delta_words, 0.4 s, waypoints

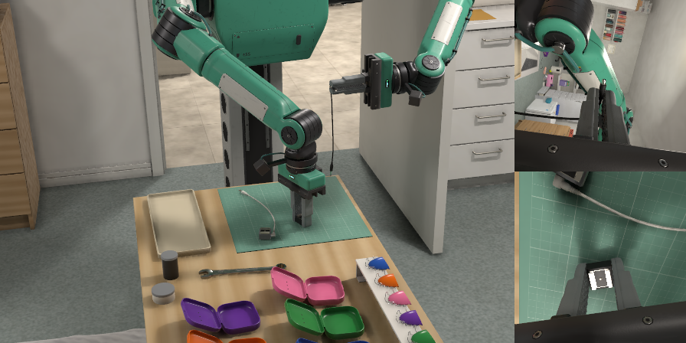R 67 864 1576, 0 100 -1, -55 1 84, 25. L 146 596 1662, -96 1 -28, -1 -100 0, 5. Camera 879, -2 43 90, 100 4 0

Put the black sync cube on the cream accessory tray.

R up 50 cw 1 close 24 L right 0 tipaway 0 close 5
